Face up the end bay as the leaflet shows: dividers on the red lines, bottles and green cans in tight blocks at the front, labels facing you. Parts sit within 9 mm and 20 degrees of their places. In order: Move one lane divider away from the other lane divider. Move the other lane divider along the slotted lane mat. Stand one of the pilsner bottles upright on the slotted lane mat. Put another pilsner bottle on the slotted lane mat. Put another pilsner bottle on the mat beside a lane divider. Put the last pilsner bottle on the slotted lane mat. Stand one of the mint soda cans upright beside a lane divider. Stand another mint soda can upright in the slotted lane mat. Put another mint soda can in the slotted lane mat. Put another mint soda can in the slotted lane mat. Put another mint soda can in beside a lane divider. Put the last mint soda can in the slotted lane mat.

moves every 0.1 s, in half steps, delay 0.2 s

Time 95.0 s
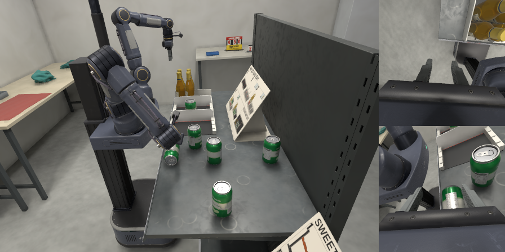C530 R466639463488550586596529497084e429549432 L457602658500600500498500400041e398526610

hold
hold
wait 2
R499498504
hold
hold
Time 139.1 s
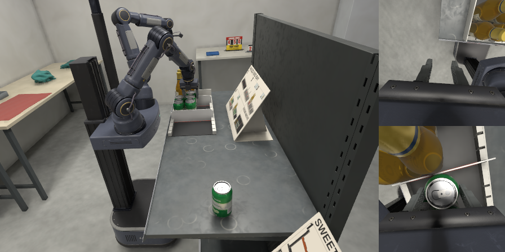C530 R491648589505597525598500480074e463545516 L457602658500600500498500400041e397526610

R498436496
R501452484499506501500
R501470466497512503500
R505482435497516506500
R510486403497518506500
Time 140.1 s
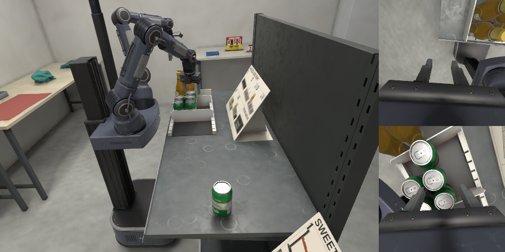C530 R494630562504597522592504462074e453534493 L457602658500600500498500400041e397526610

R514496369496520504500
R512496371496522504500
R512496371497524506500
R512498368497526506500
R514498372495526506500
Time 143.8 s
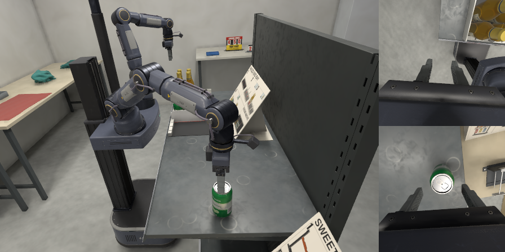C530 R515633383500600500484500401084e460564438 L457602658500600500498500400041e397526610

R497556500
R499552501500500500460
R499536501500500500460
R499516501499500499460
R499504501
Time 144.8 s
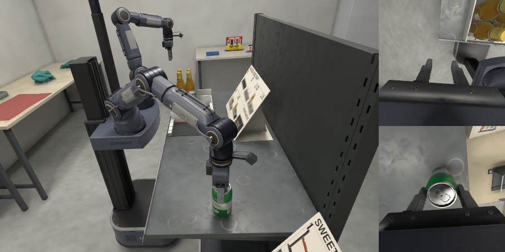C530 R515647383500600500484500401065e462567436 L457602658500600500498500400041e397526610

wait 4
R497478503
R496458510500502500500
R492442536500506500500
R485440564500510500500
R480444590499510499500
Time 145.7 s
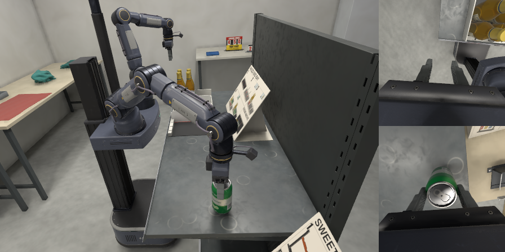C530 R515641384500600500483500402065e461565437 L457602657500600500498500400041e397526610

R477452609500510500500
R474460617501512501500
R473464619501512501500
R473468622500510500500
R475470623500510500500
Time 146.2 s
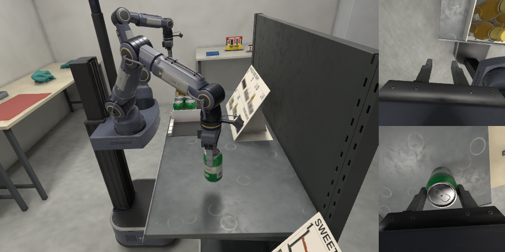C530 R509629411500600500472500404065e450544451 L457602658500600500498500400041e397526610

R475474620501512501500
R475476620503512500500
R475478623501512499500
R473478622500512500500
R473478622501512501500
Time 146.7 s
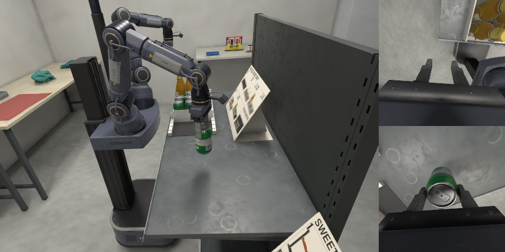C530 R502623444500600500462500407065e435532462 L457602658500600500498500400041e397526610

R473478622501512501500
R475480623500512500500
R476482619500512500500
R475482623503512500500
R475482620503512500500
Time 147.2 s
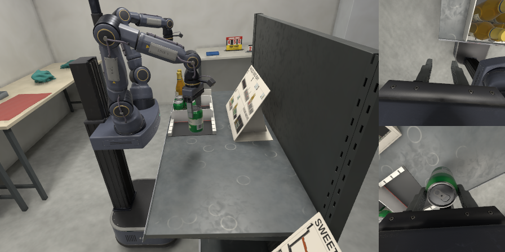C530 R496618477500600499452499412065e426528466 L457602658500600500498500400041e397526610

R475482620500512500500
R475484620500512500500
R473486622500512500500
R473484622501512501500
R475486620501512501500e524496554
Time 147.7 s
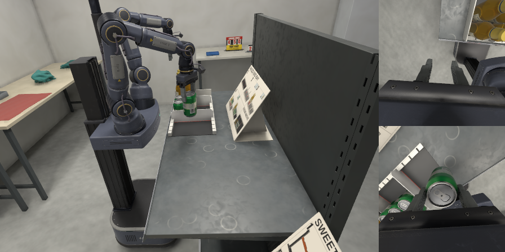C530 R489614510500600499442500418065e427526471 L457602658500600500498500400041e397526610

R475488623501510499500
R475490620501510499500
R473490622501510499500
R475492620500508500500
R473494622500508500500
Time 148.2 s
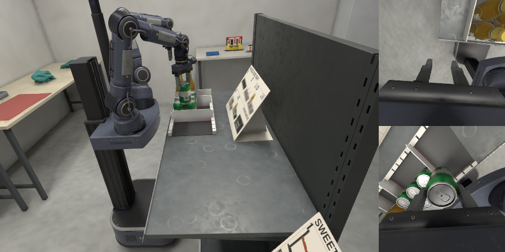C530 R482612543500600500434499425065e434526486 L457602658500600500498500400041e397526610

R473496622503508500500
R473498619503506500500
R476500610501506499500
R479502594
R486500566501504499500
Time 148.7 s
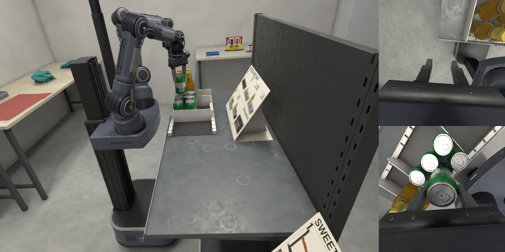C530 R476611576499600500429499429065e439529508 L457602658500600500498500400041e397526610

R492500539
R495498514
hold
hold
R500496497
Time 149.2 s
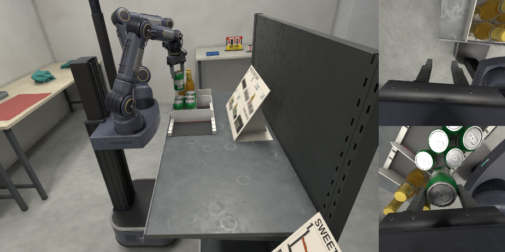C530 R473612590500600500428500431065e440534521 L457602658500600500498500400041e397526610

R500500497
R499518499
R499542499
R500564500
R501580499
R500584497
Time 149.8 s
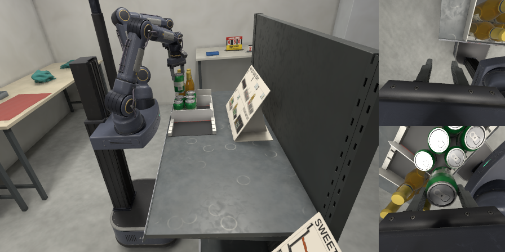C530 R473617590500600500428500431065e441534522 L457602658500600500498500400041e397526610

R499582499
R497570500
R497554500500500500500
R497540497
R497524497
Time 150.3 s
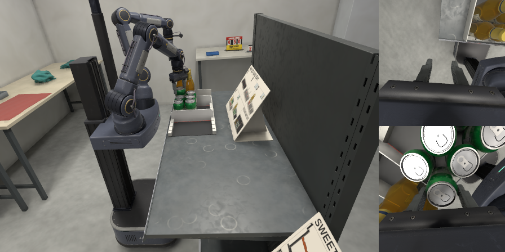C530 R473639590500600500428500431065e445540529 L457602658500600500498500400041e397526610

R497510497
hold
hold
R497504497499500501510
R497504497499500501509
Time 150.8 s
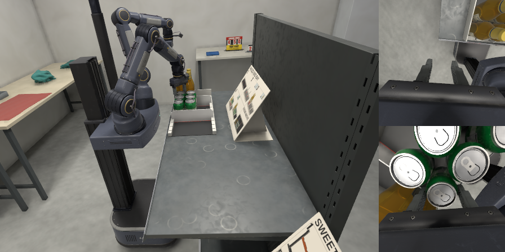C530 R473646590500600500427500431065e446542532 L457602658500600500498500400041e397526610

hold
R497504497500500500500
hold
hold
hold
hold
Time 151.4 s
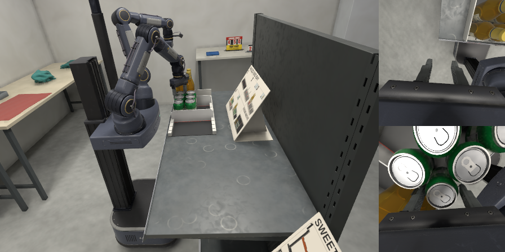C530 R473646590500600500427500431074e446542532 L457602658500600500498500400041e397526610

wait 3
R498498496
hold
R498500496
hold
hold
R499478499
R499456499
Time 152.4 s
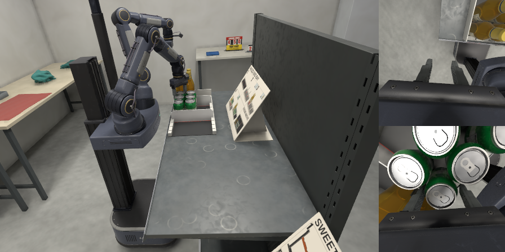C530 R473647590500600500427500431074e446542532 L457602658500600500498500400041e397526610

R499438499
R498430496500500500516
R494418486e487474461
R486408474
R480400466
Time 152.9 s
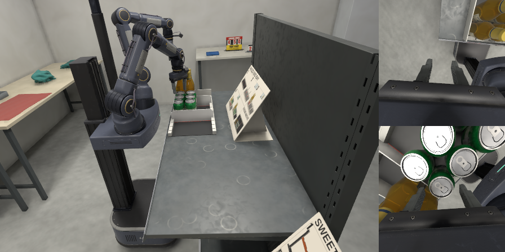C530 R473635590500600500427500431074e444538527 L457602658500600500498500400041e397526610

R473398467
R472406472
R475422477
R481446483
R488468489
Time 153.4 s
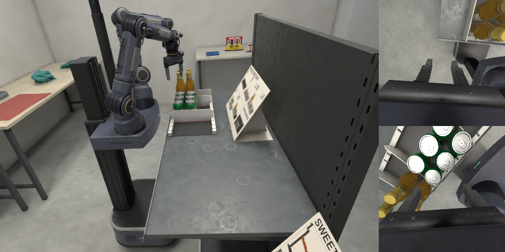C530 R468609582500600500427500431090e436530513 L457602658500600500498500400041e397526610

R494484495
hold
hold
hold
hold
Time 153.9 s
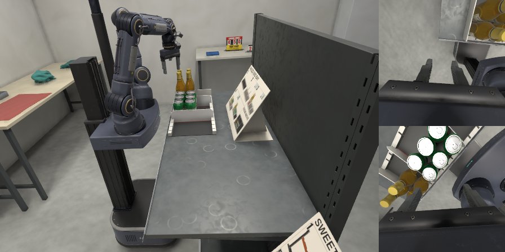C530 R465601580500600500427500431090e434528510 L457602658500600500498500400041e397526610

hold
hold
hold
hold
hold
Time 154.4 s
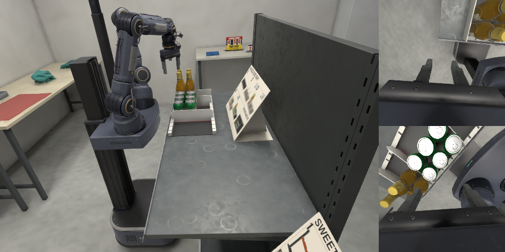C530 R466601580500600500427500431090e434528510 L457602658500600500498500400041e397526610

hold
hold
hold
hold
hold
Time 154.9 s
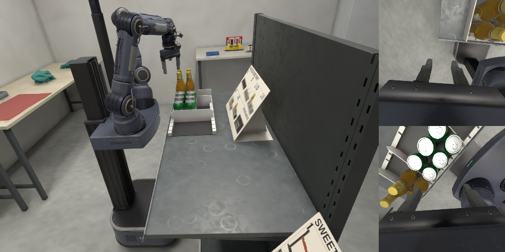C530 R466601580500600500427500431090e434528510 L457602658500600500498500400041e397526610

done
